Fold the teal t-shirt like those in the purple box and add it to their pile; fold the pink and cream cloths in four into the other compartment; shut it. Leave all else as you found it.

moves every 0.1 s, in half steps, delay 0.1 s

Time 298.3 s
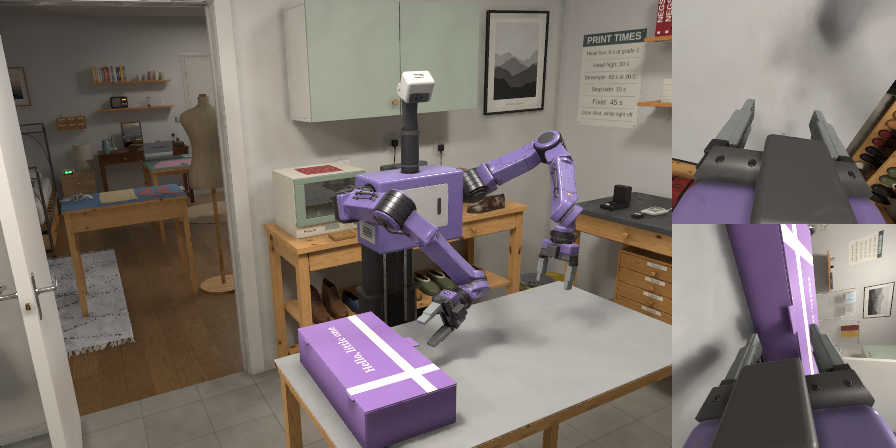C515 R555666571428541443462409483075e536584591 L659657619486598490442500582080e681563697

R538472531514504476505
R540468530514504476500
R540462530514504476505
R541458532514504478500
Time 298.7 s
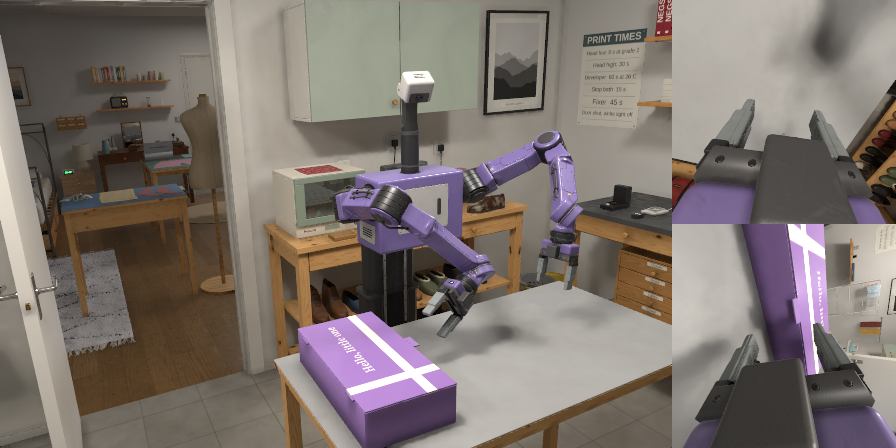C515 R562662576433554448450416478085e533580591 L659657619486598490442500582080e681564697

R539454533512504477505e480472500
R539452533512504477500
R538452531513502479500
R528464523511502484500
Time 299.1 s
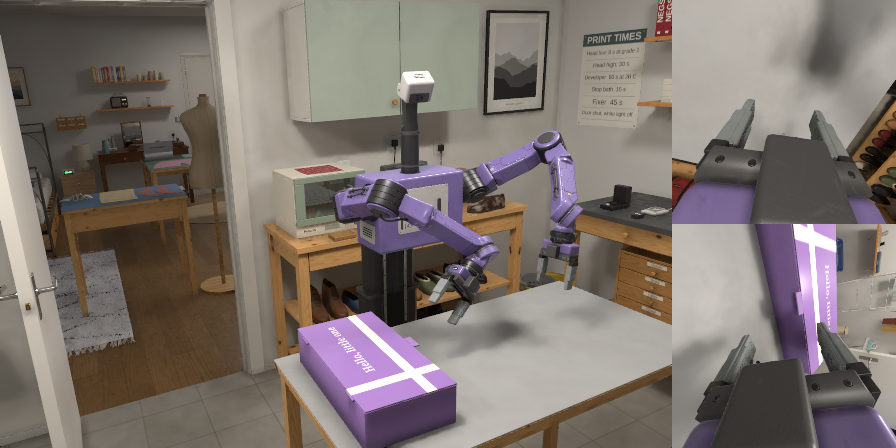C515 R569654581441566454438426473090e530575591 L659657619486598490442500582080e681564697

hold
hold
hold
hold
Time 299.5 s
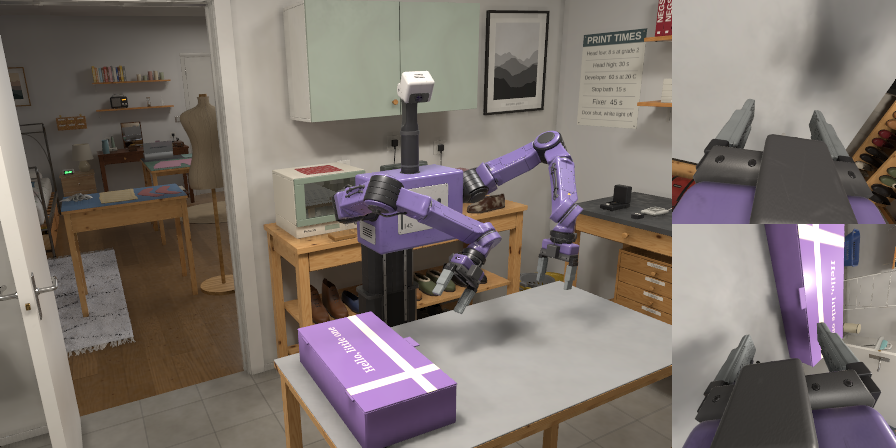C515 R571651583443570456435430471090e529574592 L659657619486598490442500582080e681564697

hold
hold
hold
hold
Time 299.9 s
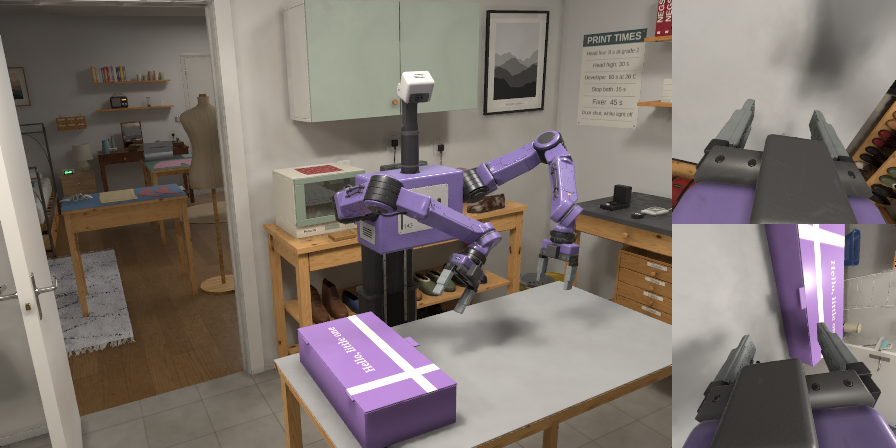C515 R571651583443570456435430471090e529574592 L659657619486598490442500582080e681564697

R500500500
hold
hold
hold
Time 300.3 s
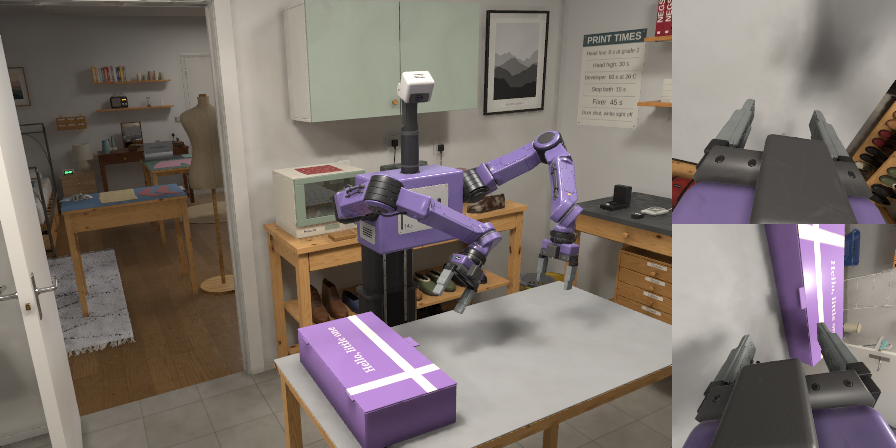C515 R571651583443570456435430471090e529574592 L659657619486598490442500582080e681564697

done
